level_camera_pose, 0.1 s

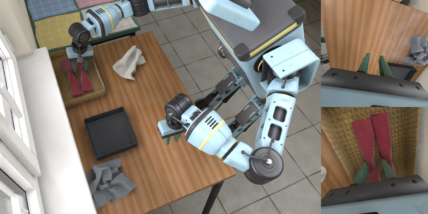R -378 1094 969, -18 98 -8, -91 -19 -37, 40. L 44 1014 545, -8 100 -3, -92 -8 -38, 26. Base. Camera 1148, 0 83 56, 100 0 0
R406773492482598492409481463040 L511753386492600497408492462026 B500500500

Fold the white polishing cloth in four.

R409766493484598492407482467036
